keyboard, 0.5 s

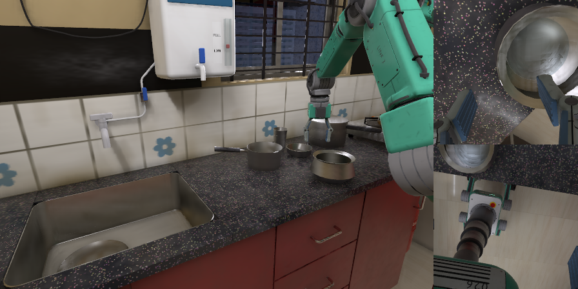R 575 53 833, 0 100 0, 92 0 40, 116. L 369 279 879, 3 100 -1, 97 -3 -23, 62. Camera 1286, -1 31 95, 100 3 0

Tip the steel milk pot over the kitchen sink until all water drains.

R> r2 s1 L> a1 r1 s1
